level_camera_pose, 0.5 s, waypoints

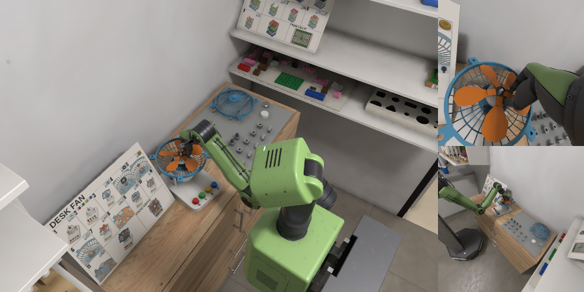R -119 1066 928, -6 100 -3, -46 0 89, 2, tips 15 34 124, 16 58 125, 7 45 63, -10 43 56. Base. Camera 2041, 1 74 67, 100 -1 0
R470766482494600497454500589002t500500500i500500500m500500500r500500500 B500500500

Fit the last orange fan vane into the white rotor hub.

R470767482494600497454500589010t500494500i500505500
